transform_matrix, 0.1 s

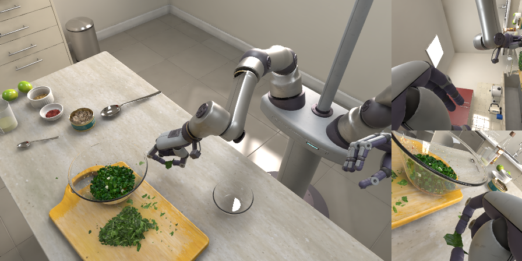R 705 -110 47, 5 -1 -100, 54 -84 3, 2, tips 17 32 113, 25 69 114, 5 32 82, -11 29 72. L 499 328 263, 93 -7 -36, -15 82 -55, 32, tips 16 -27 137, 25 -76 138, 6 -75 138, -14 -77 133. Camera 1040 409 831, -45 -53 -72, -76 65 0
right matrix: 0.841 0.539 0.050 0.705 0.540 -0.842 -0.006 -0.110 0.039 0.032 -0.999 0.047; gripper: 0.002; thumb: 0.017 0.032 0.113; index: 0.025 0.069 0.114; middle: 0.005 0.032 0.082; ring: -0.011 0.029 0.072
left matrix: -0.332 -0.147 0.932 0.499 -0.568 0.820 -0.073 0.328 -0.753 -0.553 -0.356 0.263; gripper: 0.032; thumb: 0.016 -0.027 0.137; index: 0.025 -0.076 0.138; middle: 0.006 -0.075 0.138; ring: -0.014 -0.077 0.133

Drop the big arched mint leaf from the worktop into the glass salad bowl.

right matrix: 0.815 0.568 0.115 0.714 0.574 -0.818 -0.030 -0.114 0.077 0.091 -0.993 0.094; gripper: 0.000; thumb: 0.017 0.034 0.112; index: 0.025 0.065 0.112
left matrix: -0.332 -0.147 0.932 0.499 -0.568 0.820 -0.072 0.328 -0.753 -0.553 -0.355 0.263; middle: 0.005 -0.075 0.137; ring: -0.014 -0.078 0.134
